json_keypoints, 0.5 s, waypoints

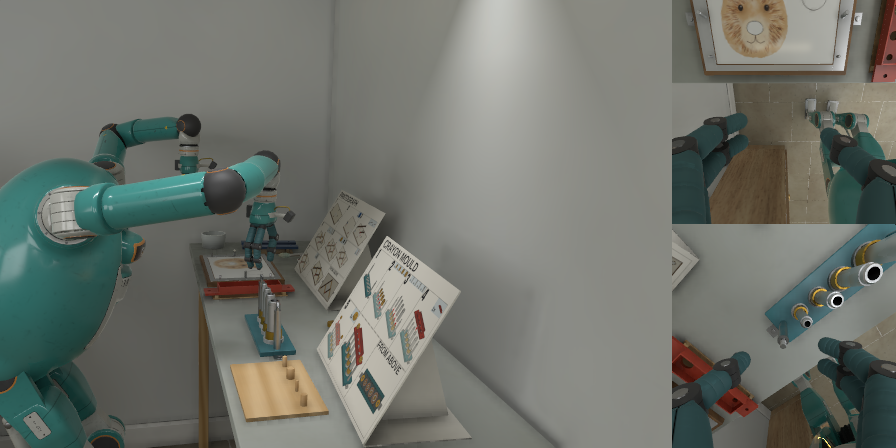R 481 -82 980, -1 0 -100, -55 -83 0, 65, tips 0 -41 146, 12 40 146, -12 41 147. L 303 360 1044, 0 0 -100, 0 -100 0, 70, tips 0 44 146, 12 -43 147, -12 -43 147. Camera 304 -1698 1392, 21 96 -19, 98 -21 4
{"right": {"points": [481.9, -82.1, 1099.8, 504.4, -46.4, 979.8, 457.8, -117.1, 979.9], "thumb": [0.0, -41.4, 145.8], "index": [11.5, 40.3, 146.4], "middle": [-11.5, 40.5, 146.7]}, "left": {"points": [302.2, 360.8, 1164.4, 302.5, 315.4, 1044.6, 302.5, 405.2, 1044.2], "thumb": [0.0, 44.2, 145.8], "index": [11.5, -42.7, 146.7], "middle": [-11.5, -42.7, 146.7]}}

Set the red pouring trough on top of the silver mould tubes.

{"right": {"points": [473.8, 52.6, 1100.4, 483.9, 94.4, 980.6, 463.2, 12.0, 980.2], "thumb": [0.0, -41.7, 145.8], "index": [11.5, 39.9, 146.4], "middle": [-11.5, 41.2, 146.1]}, "left": {"points": [302.4, 359.8, 1164.6, 302.7, 314.9, 1044.6, 302.7, 404.7, 1044.6], "thumb": [0.0, 43.9, 146.0], "index": [11.5, -42.7, 146.9], "middle": [-11.5, -42.7, 146.9]}}
